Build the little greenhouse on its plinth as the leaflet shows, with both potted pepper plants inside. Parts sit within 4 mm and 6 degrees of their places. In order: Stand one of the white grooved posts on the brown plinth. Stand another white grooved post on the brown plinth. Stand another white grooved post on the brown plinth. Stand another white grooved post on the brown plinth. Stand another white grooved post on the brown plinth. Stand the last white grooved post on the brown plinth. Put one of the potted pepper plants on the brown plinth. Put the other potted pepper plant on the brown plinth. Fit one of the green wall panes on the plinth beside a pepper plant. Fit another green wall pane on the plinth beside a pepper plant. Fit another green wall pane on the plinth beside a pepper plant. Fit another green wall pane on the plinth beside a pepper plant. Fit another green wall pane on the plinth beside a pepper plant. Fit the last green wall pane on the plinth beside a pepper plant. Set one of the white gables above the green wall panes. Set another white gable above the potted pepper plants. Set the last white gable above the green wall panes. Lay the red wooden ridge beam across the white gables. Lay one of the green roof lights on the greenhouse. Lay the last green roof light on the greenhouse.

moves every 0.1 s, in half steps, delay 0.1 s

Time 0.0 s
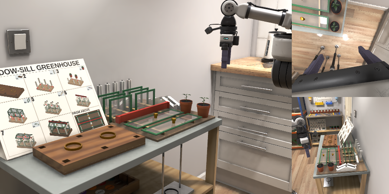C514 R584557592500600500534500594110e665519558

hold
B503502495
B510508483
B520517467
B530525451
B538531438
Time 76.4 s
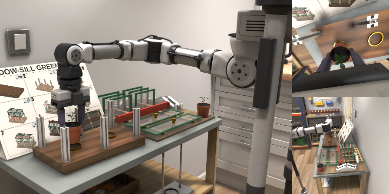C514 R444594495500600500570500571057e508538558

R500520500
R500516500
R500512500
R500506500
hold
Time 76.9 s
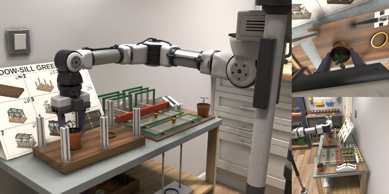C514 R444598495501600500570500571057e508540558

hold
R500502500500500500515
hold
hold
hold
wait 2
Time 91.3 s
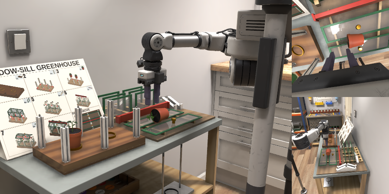C514 R504588550500600500569500573022e584532593

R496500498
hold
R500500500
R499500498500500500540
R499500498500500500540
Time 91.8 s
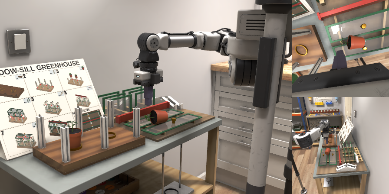C514 R504588549500600500569500572000e583532593

R500500500500500500540
R500500500500500500540
R500500500500500500540
R500500500500500500540
R500500500500500500536
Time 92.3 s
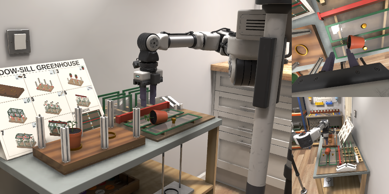C514 R504588549500600500569500572045e583532593

hold
hold
hold
hold
hold
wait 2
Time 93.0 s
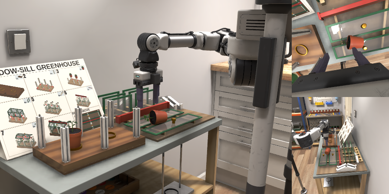C514 R504588549500600500569500572074e583532593

hold
R501500502502494496500
R502500503503488493500
R505502504505480490500
R506504506505474485500
R507504507507470481500
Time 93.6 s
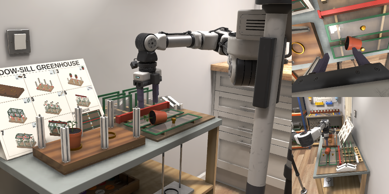C514 R505588550507600503559493580074e579531593

R506502510506468480500
R506500510506468480500e466482495
R508502509505468478500e466464491
R507502507505468478500e465450486
R505502508503466479500e469462489
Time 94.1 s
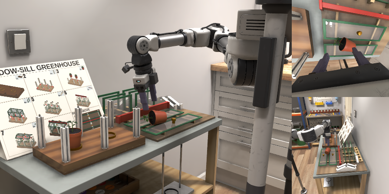C514 R506589552522597512533481593074e571524591

R505500508501468478500e469482491
R506500510500468477500e467492492
R507502507500468474500e465478489
R507502507498468475500e463466483
R505500508498470475500e467472485
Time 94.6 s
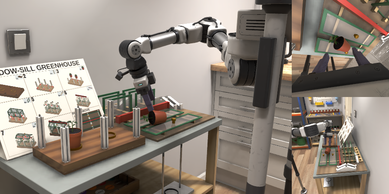C514 R508589555537591520501478598074e562518588

R506500510497472476500
R505500508496472474500
R507500507495472473500
R507500507495472473500e465488486
R507500507495472473500e467474481
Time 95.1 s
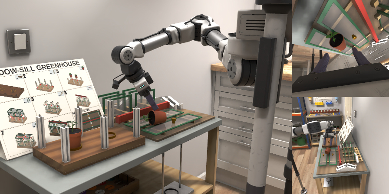C514 R510590557551582527473485595074e555518586

R505500508493474474500e467480481
R505500508492476472500
R504500507492480476500
R503500505494484483500e479492489
R502500503496490490500e486478485
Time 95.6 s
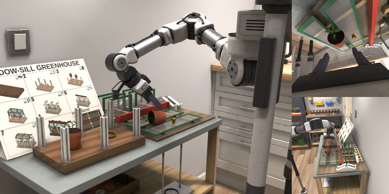C514 R511590559561572533453499588074e548515583

Re490474485
R500500500
R500498500500500500500
hold
hold
hold
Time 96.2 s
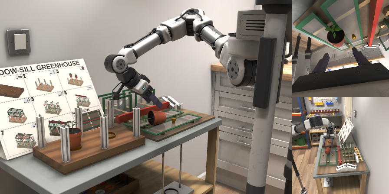C514 R511589559561571534451500587074e547512581

hold
R498502497504500502500
R496502490510502505500
R495502484517504508500
R495500482521506511500
R495500482520504509500
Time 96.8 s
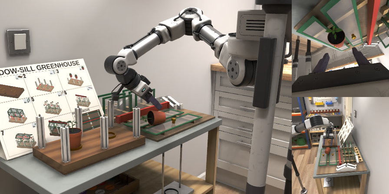C514 R510590556559571540454489588074e544511579

R496500486517504508500
R497500492
R498500497504502502500
hold
hold
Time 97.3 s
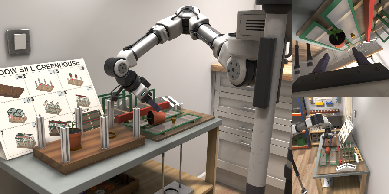C514 R510590554557569544456480588074e541510577

hold
hold
hold
hold
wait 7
R497514499
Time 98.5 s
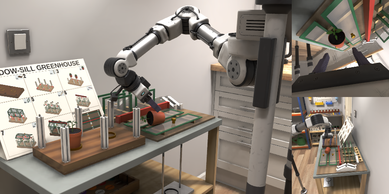C514 R510590554557569544456480588074e541510577

R493528500e485514498
R492544503e478524499
R493552507e479530501
R494552509
R495542508
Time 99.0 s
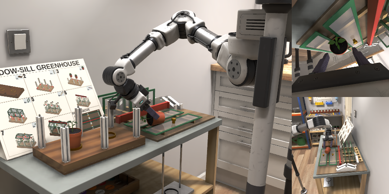C514 R508599555557569544456480588074e538514577

R498524504
R499510503
hold
hold
R500500500500502500460
R500500500500502500460
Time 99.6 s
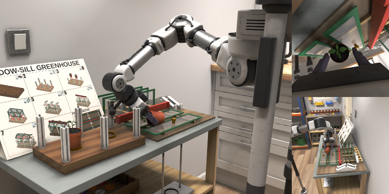C514 R508603556557569544456480588074e537518578

R500500500500500500460
hold
R500500500500500500460
R500500500500500500490
R500500500500500500490
R500500500500500500490
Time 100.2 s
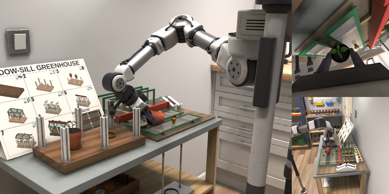C514 R508603556557569544456480588056e537518578

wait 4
R500494500
R500484500
R500472500
R499464498
R499458498
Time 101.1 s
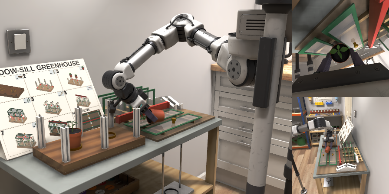C514 R508600556557570544456480588056e538516578

R500456500502500499500e509468492
R501468502
R500482500
hold
hold
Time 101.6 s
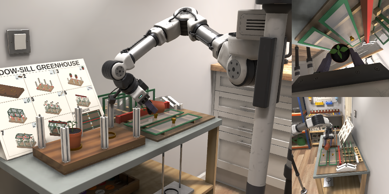C514 R508592556557569544456480588056e540511577

hold
R498482497498500504500
R493466493495500508500
R483458485492500517500
R474462474488498526500
R466472469485498533500
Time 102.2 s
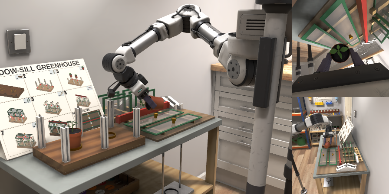C514 R506587554553573542457480588056e543508577

R464480466483498537500e537502517
R464490466482500535500e533526526
R464494466482500535500e534528528
R463496467483500537500
R462496465483498537500
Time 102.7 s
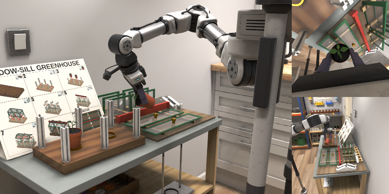C514 R497582546528591531463481591056e551509581

R462498465483498537500
R462500465480500536500
R462502465481500538500
R464500466481500538500e528526515
R463502464483498537500
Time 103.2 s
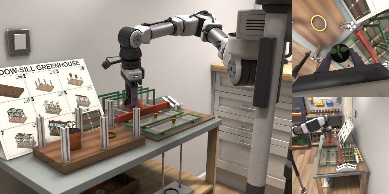C514 R487582536494599515468484593056e559516587

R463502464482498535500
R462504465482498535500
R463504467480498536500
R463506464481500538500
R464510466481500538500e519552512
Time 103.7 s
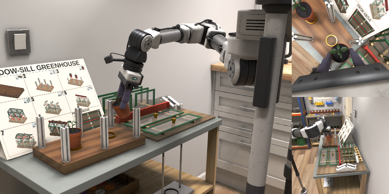C514 R477583528464593499471490595056e564527591

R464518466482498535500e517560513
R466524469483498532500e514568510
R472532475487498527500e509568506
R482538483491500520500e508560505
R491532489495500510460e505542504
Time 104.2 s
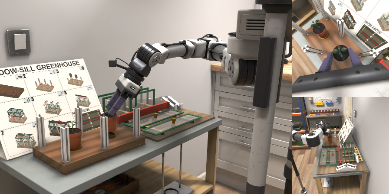C514 R469588520440579487473495596046e567543593

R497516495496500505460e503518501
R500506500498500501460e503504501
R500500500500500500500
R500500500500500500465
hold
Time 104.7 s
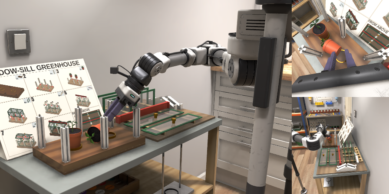C514 R468591519437577486473496596014e568545593

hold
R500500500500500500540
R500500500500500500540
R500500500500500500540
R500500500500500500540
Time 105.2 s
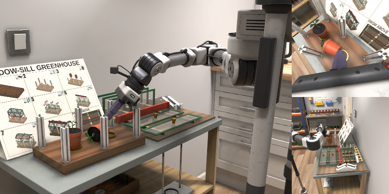C514 R468591519437576485473496596006e568545593

R500500500500500500540
R500500500500500500540
R500500500500500500537
hold
hold
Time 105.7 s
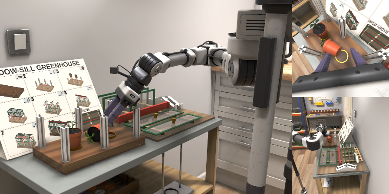C514 R468591519437576485473497596072e568545593

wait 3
R498496497503496498500
R496494493506490494500
R493488488508480490500
R490486485510474486500
R488482481510470486500
